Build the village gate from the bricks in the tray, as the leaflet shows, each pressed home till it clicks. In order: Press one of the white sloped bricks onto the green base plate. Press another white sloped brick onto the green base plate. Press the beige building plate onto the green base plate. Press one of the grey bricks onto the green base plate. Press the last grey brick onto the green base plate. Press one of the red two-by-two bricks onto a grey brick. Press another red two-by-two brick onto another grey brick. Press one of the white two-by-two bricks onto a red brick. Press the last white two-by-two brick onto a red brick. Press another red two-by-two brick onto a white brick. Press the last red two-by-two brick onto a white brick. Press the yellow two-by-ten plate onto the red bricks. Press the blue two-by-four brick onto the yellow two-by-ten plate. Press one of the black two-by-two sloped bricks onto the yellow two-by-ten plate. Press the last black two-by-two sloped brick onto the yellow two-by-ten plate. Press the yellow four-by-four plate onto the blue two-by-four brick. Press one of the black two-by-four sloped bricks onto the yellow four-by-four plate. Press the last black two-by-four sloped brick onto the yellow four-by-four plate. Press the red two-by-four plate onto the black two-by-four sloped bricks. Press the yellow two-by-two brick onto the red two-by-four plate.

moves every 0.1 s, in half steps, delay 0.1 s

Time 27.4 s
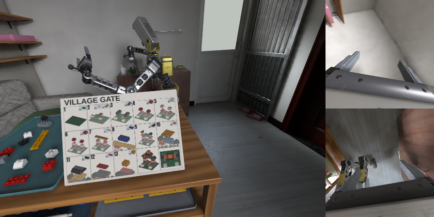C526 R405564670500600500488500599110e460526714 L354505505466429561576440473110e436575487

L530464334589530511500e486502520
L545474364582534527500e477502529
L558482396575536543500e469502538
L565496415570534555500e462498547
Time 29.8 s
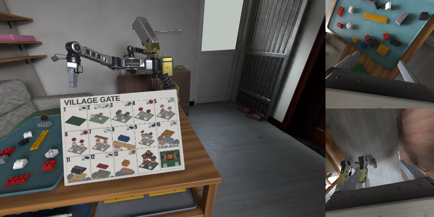C526 R405564670500600500488500599110e460526714 L367549441486594468454523586110e408527515

L486522499511488519500e499494503
L488518500510490517500e499494503
L491516500508490514500e499496507
L492514502506492510500e499496507
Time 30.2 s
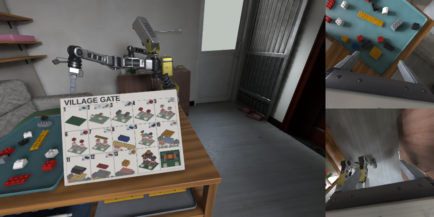C526 R405564670500600500488500599110e460526714 L363554441474593474445508583110e408526516

L494512501507494508500
L496508500505496504500
L498502501502498503500
hold
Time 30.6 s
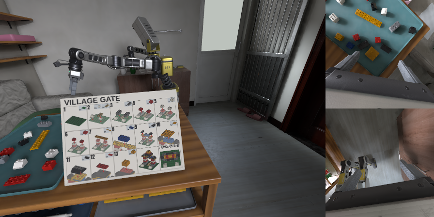C526 R405564670500600500488500599110e460526714 L362557441470592477440501580110e408525517

L500500500
hold
hold
L510512497502482496460
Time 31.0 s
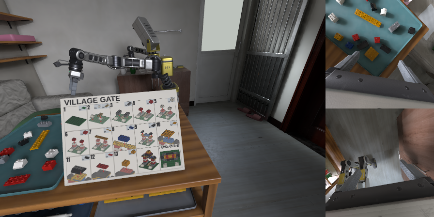C526 R405564670500600500488500599110e460526714 L362557441469592477440500580110e408525517

L522526494505464493460
L530536492508454491460
L534538490511448491488
L535540489512444493500
